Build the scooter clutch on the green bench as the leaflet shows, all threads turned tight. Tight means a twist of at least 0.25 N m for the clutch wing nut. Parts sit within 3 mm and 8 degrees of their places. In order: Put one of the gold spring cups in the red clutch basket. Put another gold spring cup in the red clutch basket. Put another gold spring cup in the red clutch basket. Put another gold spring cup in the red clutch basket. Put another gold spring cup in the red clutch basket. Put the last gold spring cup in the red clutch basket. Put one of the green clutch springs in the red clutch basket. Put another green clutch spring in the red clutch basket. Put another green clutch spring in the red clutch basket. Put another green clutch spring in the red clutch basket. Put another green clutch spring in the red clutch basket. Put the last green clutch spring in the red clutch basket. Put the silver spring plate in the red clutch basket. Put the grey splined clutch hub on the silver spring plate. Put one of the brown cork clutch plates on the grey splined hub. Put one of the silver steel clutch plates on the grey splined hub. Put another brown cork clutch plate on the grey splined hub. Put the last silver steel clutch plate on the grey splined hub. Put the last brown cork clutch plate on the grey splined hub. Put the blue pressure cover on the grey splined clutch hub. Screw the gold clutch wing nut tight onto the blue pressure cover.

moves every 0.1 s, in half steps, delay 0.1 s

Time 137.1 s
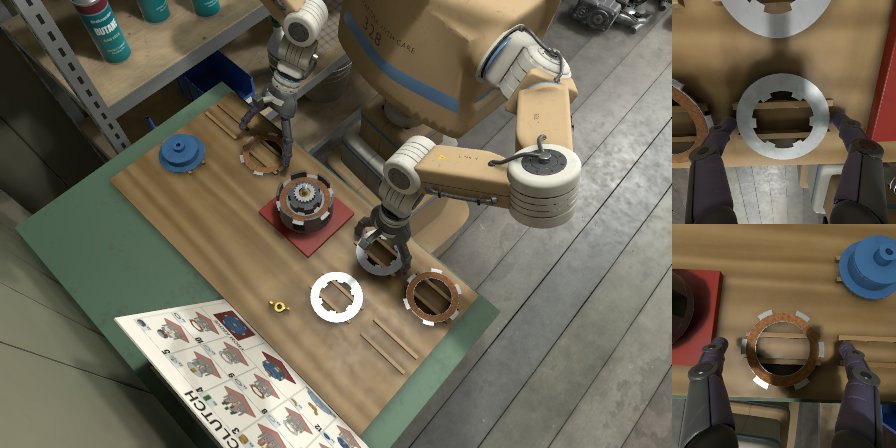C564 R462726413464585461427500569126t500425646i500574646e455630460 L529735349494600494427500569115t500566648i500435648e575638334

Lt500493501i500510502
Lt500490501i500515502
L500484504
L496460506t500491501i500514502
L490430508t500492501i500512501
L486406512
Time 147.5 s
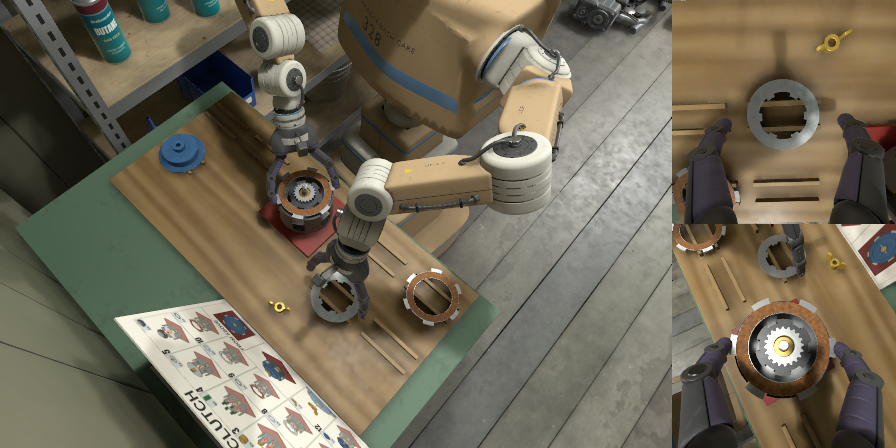C564 R487712373515585449404500471118t500432646i500566647e456633457 L505726323485597483427500569126t500572646i500429647e566635338

hold
hold
hold
hold
L500496504
hold
L500496504
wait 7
R500498502500500498500
R498500504498500496500
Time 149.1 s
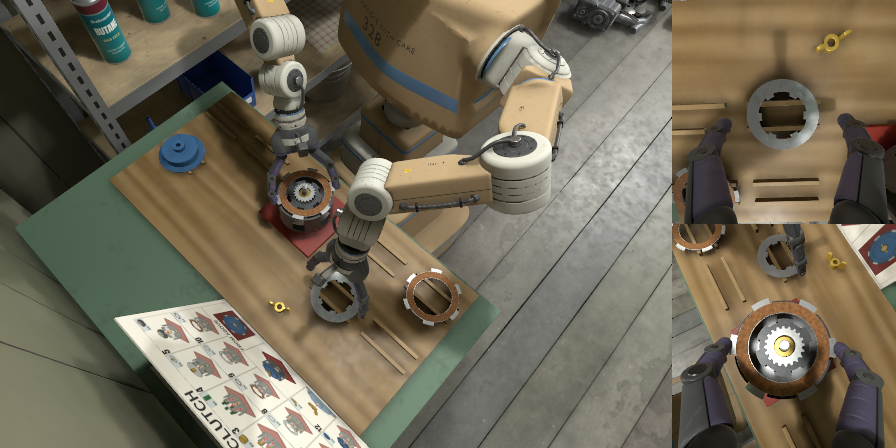C564 R487712373515585449404500471118t500432646i500566647e456633457 L505726323485597483427500569126t500572646i500429647e565635338

R498504504498500494500
R498506504498500496500
R500504502
R502502502
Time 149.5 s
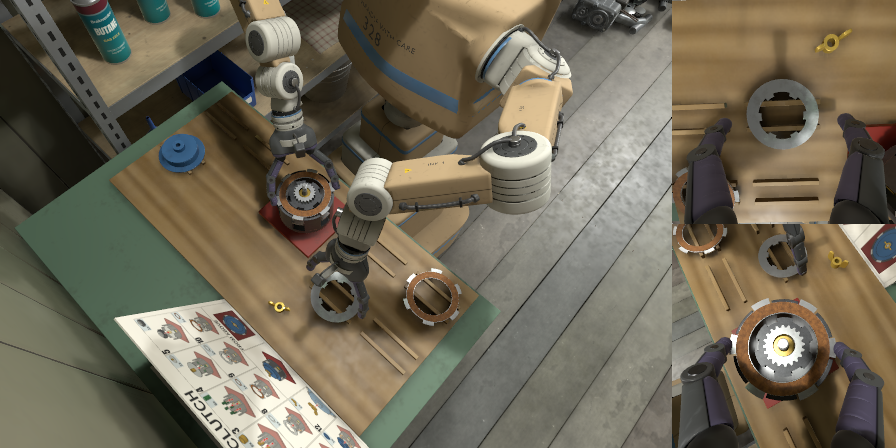C564 R487713373518584448404503471118t500432646i500566647e454635457 L505726324485597483427500569126t500572646i500429647e565635338

R502500504
hold
R498498504
hold
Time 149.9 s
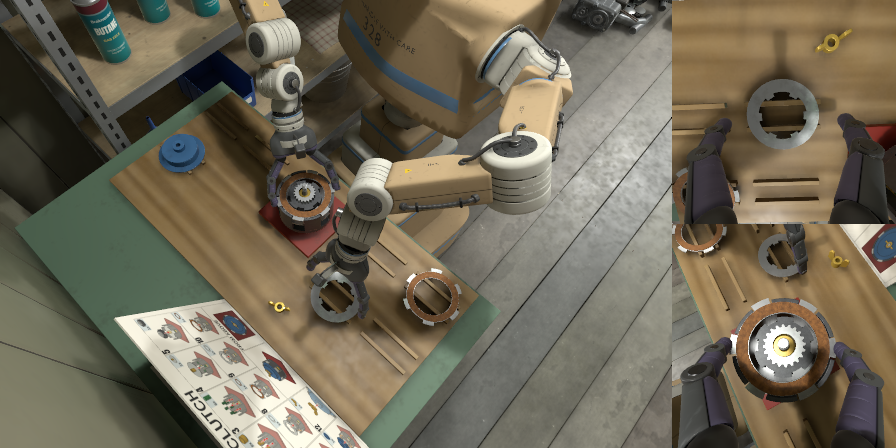C564 R487714373518584448404502471118t500432646i500566647e454635457 L505726323485597483427500569126t500572646i500429647e565635338

R500500502
hold
hold
R502498504
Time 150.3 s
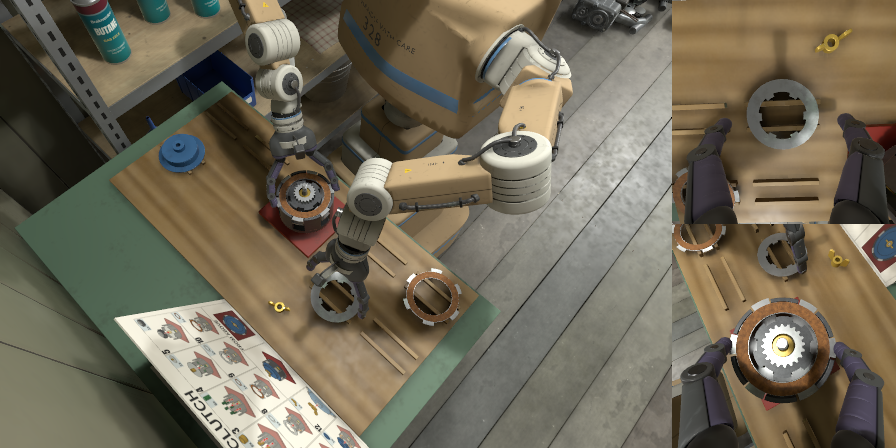C564 R487715373518584448404503471118t500432646i500566647e454636457 L505726323485597483427500569126t500572646i500429647e565635338

hold
R500500504
hold
hold
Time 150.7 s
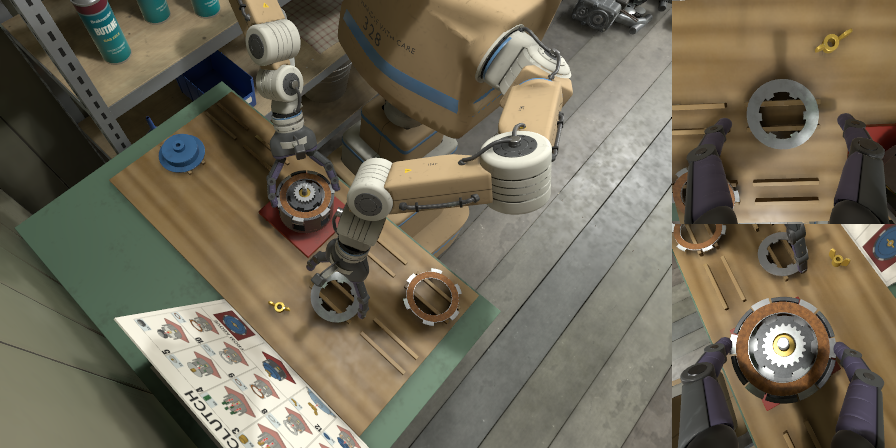C564 R487715373518584448404503471118t500432646i500566647e454636457 L505726323485597483427500569126t500572646i500429647e565635338

hold
R500500502
R500504502
R500508504
R500508504
R500508504
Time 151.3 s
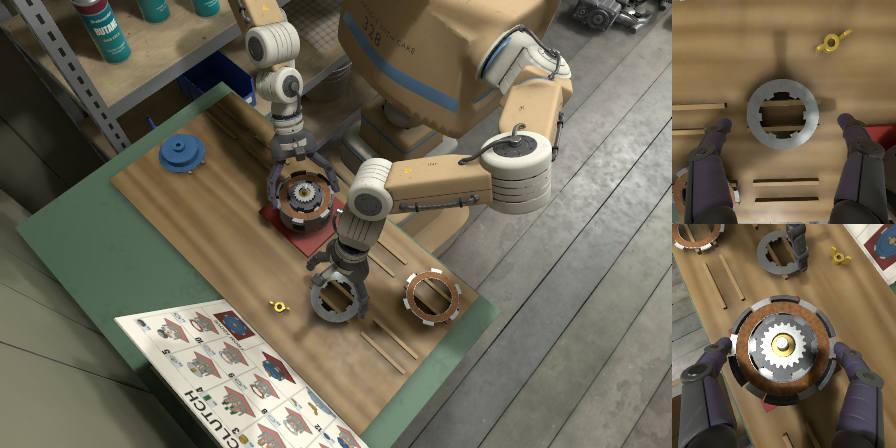C564 R487716373518584448404503471118t500432646i500566647e454637457 L505726323485597483427500569126t500572646i500429647e565635338

hold
hold
hold
Ri500485502 L500500504t500499500i500501500
Rt500505501i500493501 L502516502t500497501i500504501
